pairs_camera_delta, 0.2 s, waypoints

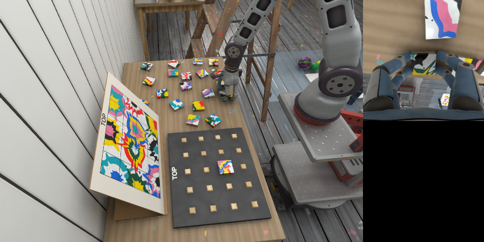R 210 -128 1037, 0 63 78, -23 -76 61, 51, tips 19 -33 147, 18 34 147, -18 34 146, -18 -34 147. Camera 746, -1 -63 -78

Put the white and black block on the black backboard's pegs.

position x=+0 y=-1 z=-2 grip=-19 thumb thumb_x=+0 thumb_y=+5 thumb_z=+0 index index_x=+0 index_y=-6 index_z=+0 middle middle_x=+0 middle_y=-8 middle_z=+0 ring ring_x=+0 ring_y=+8 ring_z=+0
